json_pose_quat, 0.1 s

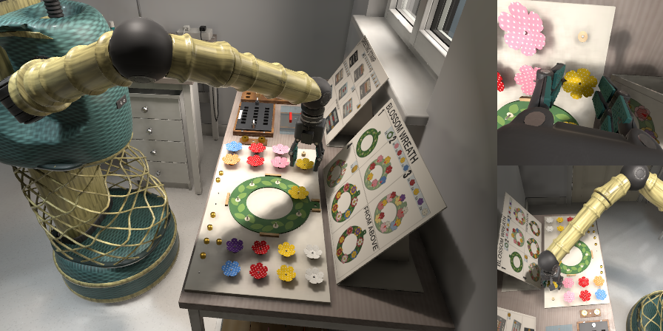R 841 -60 45, -1 0 -100, 99 -11 -1, 61. Camera 856 -939 694, -17 77 -61, 98 22 0
{"arm": {"position": [0.841, -0.060, 0.045], "rotation": [0.004, -0.744, -0.669, 0.003], "gripper": 0.061}}

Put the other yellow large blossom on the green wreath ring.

{"arm": {"position": [0.842, -0.060, 0.044], "gripper": 0.054}}
